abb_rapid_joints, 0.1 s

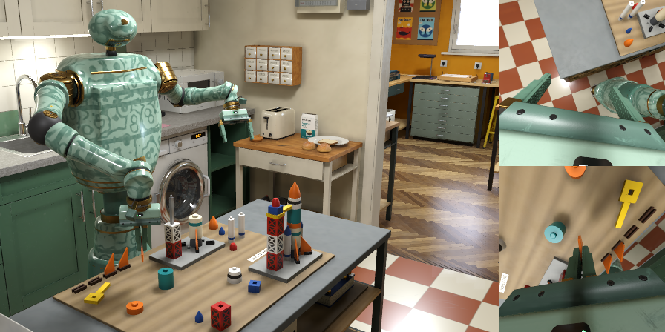R joints 79 46 -105 75 111 -77 -84, 495 -330 129, -3 3 -100, -70 -71 0, 4. L joints -53 48 58 132 109 -88 0, 265 443 271, 43 -25 -87, -50 -86 0, 110. Torso joints 465. Base. Camera 1548 -1286 759, -56 78 -27, 82 58 0
T_ROB_R: MoveAbsJ [79.2,45.8,-104.7,75.1,111.1,-76.8,-83.6], vmax, fine, tool0;
T_ROB_R: g_MoveTo 3.9;
T_ROB_L: MoveAbsJ [-53.2,48.4,57.8,132.1,108.5,-87.9,-0.3], vmax, fine, tool0;
T_ROB_L: g_MoveTo 110.0;
Set_torso [464.8];
Set_base [0.0,0.0,0.0];

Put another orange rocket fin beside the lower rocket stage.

T_ROB_R: MoveAbsJ [80.5,38.4,-104.0,70.8,113.6,-80.6,-93.9], vmax, fine, tool0;
T_ROB_R: g_MoveTo 0.0;
T_ROB_L: MoveAbsJ [-53.1,48.4,57.8,132.0,108.6,-87.9,-0.4], vmax, fine, tool0;
Set_base [0.2,0.0,0.0];
